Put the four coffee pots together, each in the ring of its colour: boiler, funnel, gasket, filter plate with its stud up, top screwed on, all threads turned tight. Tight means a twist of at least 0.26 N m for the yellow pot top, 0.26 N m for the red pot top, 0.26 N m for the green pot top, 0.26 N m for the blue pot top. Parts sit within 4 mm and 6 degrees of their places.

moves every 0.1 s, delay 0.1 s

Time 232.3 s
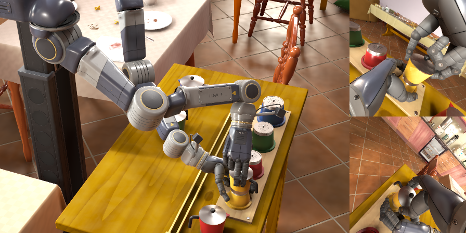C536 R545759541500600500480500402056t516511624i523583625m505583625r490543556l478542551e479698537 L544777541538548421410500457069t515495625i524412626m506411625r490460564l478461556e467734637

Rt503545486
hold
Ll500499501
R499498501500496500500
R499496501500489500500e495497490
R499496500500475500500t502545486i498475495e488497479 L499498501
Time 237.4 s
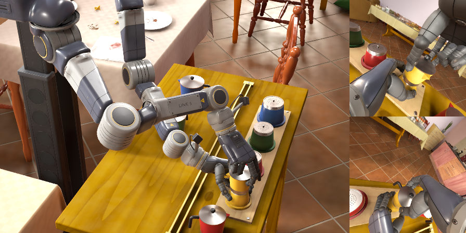C536 R545758540500600501557501418057t515511624i524582625m506583625r490543556l478542551e462697516 L544777541538548421410500456050t515486624i524424626m507419625r490460565l479461559e467733636

R500499501499551500500t505546486m500478494 Lt504456485i497525493m499523493r500500497l501500497
R500498501499548500500 Lt503466491i498519496m500518496l500500498
R499498501499533500500 Lt501488498i500506499m500506499r500499500l500500501
R499498501500518500500e512495515 Lt500501500i500499500m500499500r500500502
R498498501500507500500 Lt500502500i500498500m500497500
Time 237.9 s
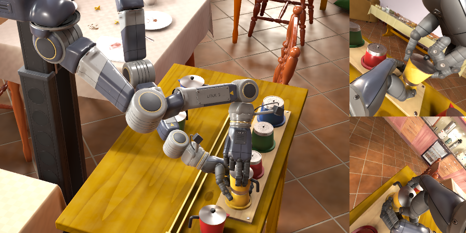C536 R545758541500600500484500401057t515511624i524582625m506583625r490543556l478542551e478699535 L545777541538548421410500456050t516487624i524424626m506420625r491459562l479461557e467734636

Lt500503500i500496500m500496500
R499498501500500500500 Lt500503500i500496500m500496500
R500498501 Lt499507500i500489500m500493500r500500501l500500501
Lt499505500i500491500m500497500r500500502
Lt500503500i500494500l500500502
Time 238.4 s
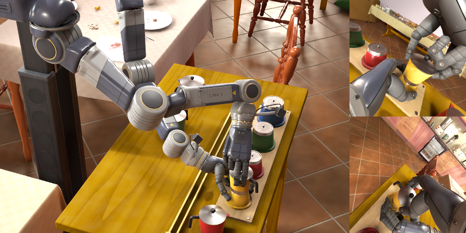C536 R545758541500600500480500402057t515511624i524582625m506583625r490543556l478542551e479698537 L544777541539548421410500456064t515493624i524415626m506413625r491460564l479461558e467734637

R499498501500494500500 Lr499500501l500500501
R499498501500477500500
R499498500500461499500e478501468
R498498501500454499500
R497498501500453500500e470497464 Lt500495500i500504500m500505500
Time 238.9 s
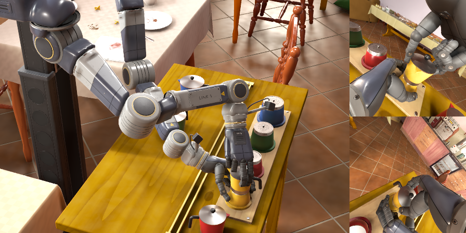C536 R545758540500600500520500402057t515511624i524582625m506583625r490543556l478542551e474698529 L544777541539548421410500456067t515494624i524412626m506413625r490460566l479461559e467734637

R498499502500454500500
R499498501500454500500e468491469 Lt500495500m500505500
R499498501500453500500 Lt500495500i500504500m500505500
R499497500500461500500e475488478 Li500504500m500505500
R499498501501483499500 Lt500501500i500504500m500500501
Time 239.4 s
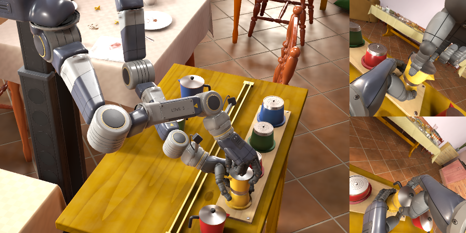C536 R544758540500600499588500452057t516511624i524582625m506583625r490543556l478542551e457695512 L544777541539548421410500456056t516489624i524417626m506418625r490460566l479461559e467733637

R500497501500502499500 Li500505500m500499500
R500498502500512500500 Li500505500
R500498502500520500500 Li500505500
R500498501500533500500e524506519 Li500506500
R501498501500545500500 Lt500489499i499506499m500505499
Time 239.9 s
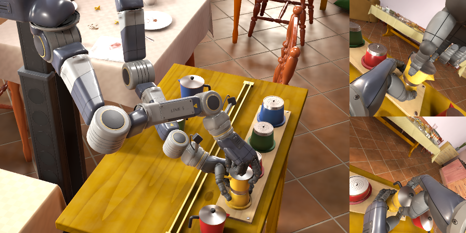C536 R544758541500600500580500440057t516511624i524582625m506583625r490543556l478542551e456696512 L544777541539548421410500456055t516490624i524423626m506418625r490460566l479461559e467734637

R501498501500550500500e536507535 Lt501471495i498513497m500513497r500499498l500500498
R500499501499550500500 Lt503457488i497520494m500520494r500500497l501500497
R500498501499550500500e534501541 Lt504458487i497522494m499521494
R499498501499546500500 L499499502t502472494i498514497m499514497r500500499l501500499
R499498501499531500500 Lt500494500i500503500m500503500r500500501l500500501
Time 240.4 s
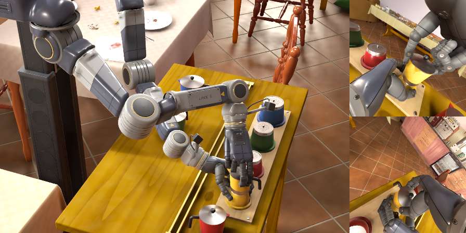C536 R545758540500600500502500400057t515511624i524582625m506583625r490543556l478542551e474699529 L545777540538548421410500456048t516485624i524425625m506419625r490460563l479461557e467733636

R499498501500516500500 Lt500502500i501499500m500499500r500500502
R499498501500506500500 Lt500503500i501497500m500497500
Lt500504500i500496500m500496500l500500501
R499498501 Lt500505500i500493500m500495500
Lt500506500i499490500m500494500r500500501l500500501
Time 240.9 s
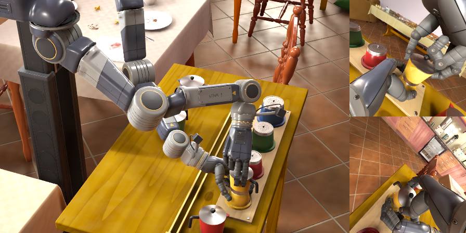C536 R545758540500600500480500402057t515511624i524582625m506583625r490543556l478542551e479699537 L544777541539548421410500456057t515490624i524421626m506415625r490460565l479461558e467733636

Lt500504500i500493500m500497500
R499498501500491500500 Lm500499500
R499498501500473500500e486500477 Li500499500m500501500
R498498501500459500500t503545486 L499498501
R498498500500454500500e472498463
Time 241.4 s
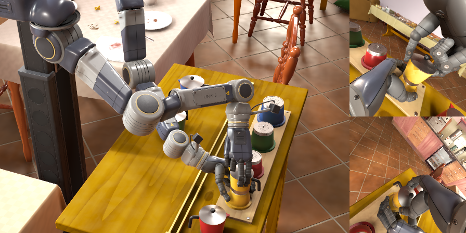C536 R545758541500600500506500400057t516511624i524583625m506583625r490543556l478542551e476699533 L545777541539548421410500456068t515495624i524413626m506412625r490460565l478461559e467734636

R498498501500453500500 Lt500495500i500504500m500505500
R498498501500453499500e468493466
R498498501501454500500 Lt500495500i500504500m500505500
R499498501500454500500e470489473 Lt500495500i500505500m500505500
R499497501500465499500 Lt499496500i500505500m500505500
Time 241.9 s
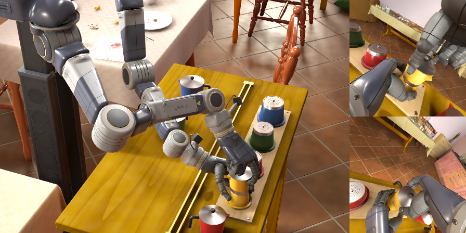C536 R544758541499600500581500441057t515511624i524583625m506583625r490543556l478542551e459696514 L544777541539548421410500456058t516490624i524416626m506417625r490460565l478461559e467734637

R499497500500487499500 Lt499496500i500505500m500505500
R500498501500505500500 Lt499501500i500505500m500499500
R501498502500513500500 Li500505500
R501498501500522500500e516504512 Li500506500
R500498501500536500500 Lt500493500i499503500m500504500
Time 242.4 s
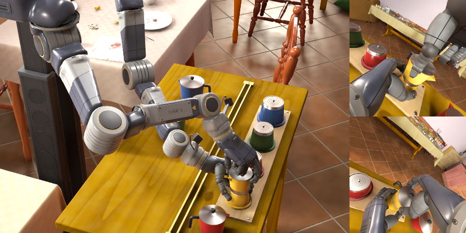C536 R544758540500600500586500448057t515511624i524582625m506583625r490543556l478542551e455695511 L545776541539548421410500456054t515490624i524423626m506418625r490460565l478461559e467734637

R500498501500546500500e533508530 Lt502474496i498510498m500512498r500500498l501500499
R501498501499550500500 Lt504459489i498517495m499519495r500500497l501500497
R501498501499551500500e536504539 Lt504456486i498521494m499522493
R500498501499551500500 Lt504456485i498524493m499525492r500500497
R499498501499543500500 Lt502475495i498513498m500514497r500500499
